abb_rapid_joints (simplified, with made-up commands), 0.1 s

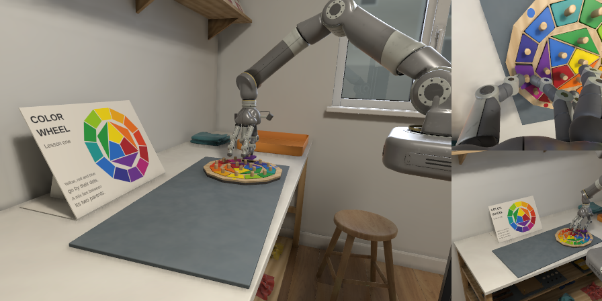R joints 22 49 17 81 -32 67 -112, 665 -114 73, -9 4 -100, -2 100 5, 8, tips 0 -16 176, 30 106 170, 0 16 178, -30 105 171. Torso joints 711. Camera 121 934 341, 52 -82 -23, -84 -54 4
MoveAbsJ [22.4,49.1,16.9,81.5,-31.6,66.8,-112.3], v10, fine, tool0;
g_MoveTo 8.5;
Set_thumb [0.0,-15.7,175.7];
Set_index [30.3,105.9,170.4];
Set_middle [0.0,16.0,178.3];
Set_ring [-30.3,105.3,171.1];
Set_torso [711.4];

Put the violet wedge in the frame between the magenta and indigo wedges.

MoveAbsJ [22.4,50.0,16.9,81.5,-31.6,65.9,-112.2], v80, fine, tool0;
g_MoveTo 0.0;
Set_thumb [0.0,-11.3,174.2];
Set_index [30.3,105.6,170.6];
Set_middle [0.0,9.2,176.1];
Set_ring [-30.3,105.6,170.4];
